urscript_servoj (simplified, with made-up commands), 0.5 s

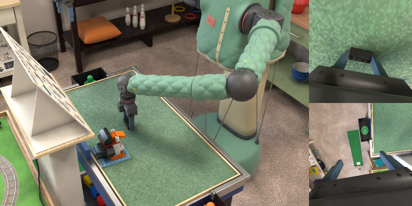R joints 104 59 -86 97 -81 105 -140, 774 -411 370, 0 0 -100, 0 100 0, 110. L joints 95 35 -109 103 89 -73 55, 758 90 31, 0 0 -100, 22 98 0, 62. Torso joints 558. Base. Camera 1488 1254 1198, -48 -63 -61, -80 60 1
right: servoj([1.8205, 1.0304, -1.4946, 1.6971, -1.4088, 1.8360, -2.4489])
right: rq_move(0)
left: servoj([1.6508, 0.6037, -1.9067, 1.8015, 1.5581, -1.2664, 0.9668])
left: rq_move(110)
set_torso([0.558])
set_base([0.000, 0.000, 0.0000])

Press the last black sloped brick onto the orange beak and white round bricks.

left: servoj([1.6633, 0.6140, -1.8928, 1.7854, 1.5781, -1.2862, 0.9362])
left: rq_move(133)
set_base([0.000, 0.000, 0.0002])
